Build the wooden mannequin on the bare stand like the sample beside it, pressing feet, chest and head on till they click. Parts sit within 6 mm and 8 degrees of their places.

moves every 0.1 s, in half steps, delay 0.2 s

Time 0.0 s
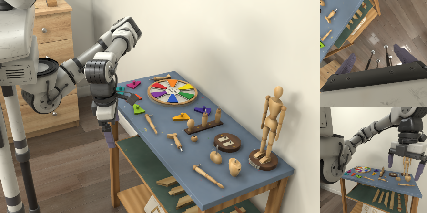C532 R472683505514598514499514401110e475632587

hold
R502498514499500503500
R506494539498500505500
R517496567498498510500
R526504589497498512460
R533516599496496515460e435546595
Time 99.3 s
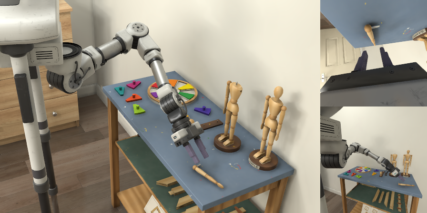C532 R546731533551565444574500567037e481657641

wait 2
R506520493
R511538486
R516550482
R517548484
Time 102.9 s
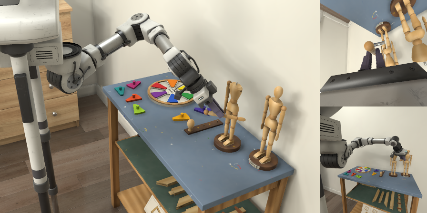C532 R562686544566575492507505600013e486643632

R565448572499464512500e518500477
R566458565499464512500e529512467
R567474551499464513500
R568496535499466513500
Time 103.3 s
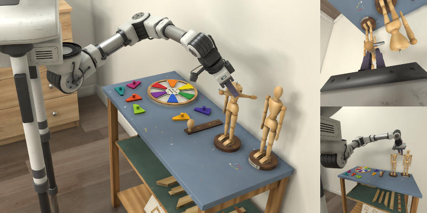C532 R575674559559580508480505598013e487641628

R569522522501470513500
R567548518500478511500
R561558519501484508500
R543548518502490504500
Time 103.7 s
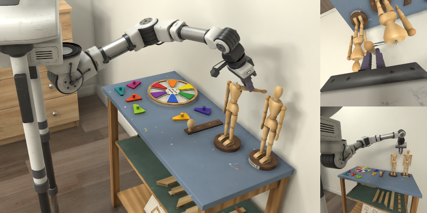C532 R589675566547586520458502591013e495642617

R526530510
R513514505500498500500
R506508504
hold
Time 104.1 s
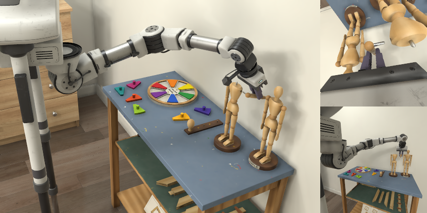C532 R597684570543587523452500588013e500647610

hold
hold
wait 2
R494500507
R490500513500502500500
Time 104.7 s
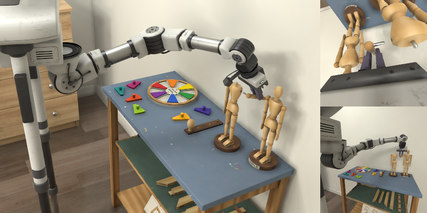C532 R597684570543587524452500588013e501647609

R489500516
R491500515
R494500511
R496500511
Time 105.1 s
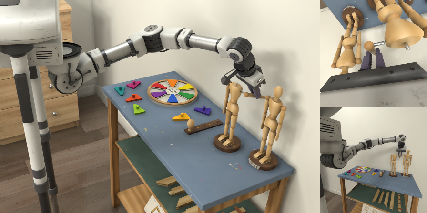C532 R596684572543587523452500588013e499647612

R496500506
R497500503
hold
hold
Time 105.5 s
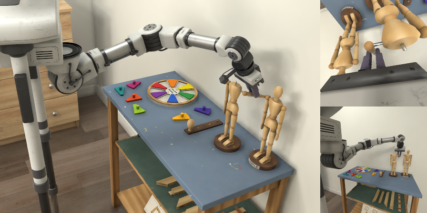C532 R595684574543587523452500588013e498647614

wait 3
R496502506501500502500
R494502511
R493502514501500502500
R494502511499500503500
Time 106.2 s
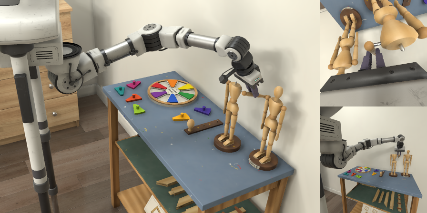C532 R594685575542588523452499588013e498647615

R493504505497500508500
R496508500493500514500
R496510495489500520500
R497510497486500524500
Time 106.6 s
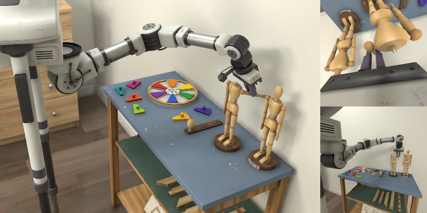C532 R593685577539590522452499588013e497647616

R494510496486502524500
R494510496487502525500
R494510496487500525500
R494510496486500524500
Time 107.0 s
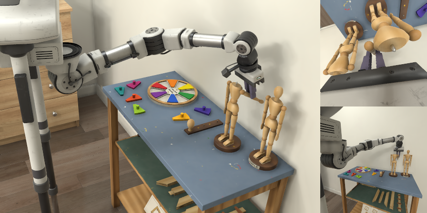C532 R592688576523596513453499588013e500649612

R491510495488500523500
R491508495489500520500
R494506496491500515500
R497502499495500509500
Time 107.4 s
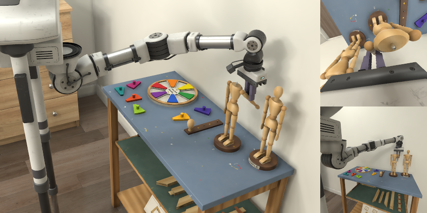C532 R590690575506600504453499588013e504651604

R500500500498500505500
R500500500
hold
hold
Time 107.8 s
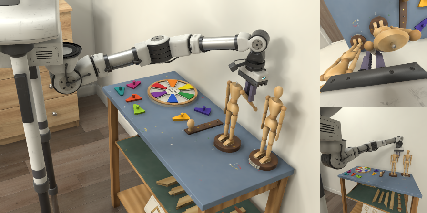C532 R590690575500600501453499588013e505652599

hold
R500500500500500500510
R500500500500500500507
hold
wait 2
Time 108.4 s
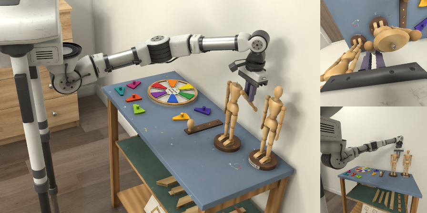C532 R590690575500600501453499588013e505652599

hold
hold
hold
hold
